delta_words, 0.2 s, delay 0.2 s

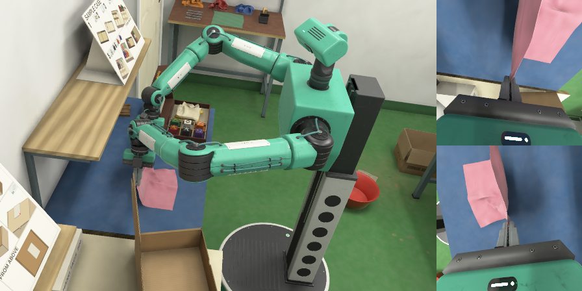R -155 1104 1393, -2 94 -34, -100 -1 5, 2. L -166 1104 1166, -2 95 -32, 100 0 -5, 2. Base. Camera 2007, 8 61 79, 99 -13 0

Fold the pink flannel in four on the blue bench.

R right 1 up 3 tipaway 0 open 1 L right 2 up 2 near 1 tipaway 0 open 1 B500500500
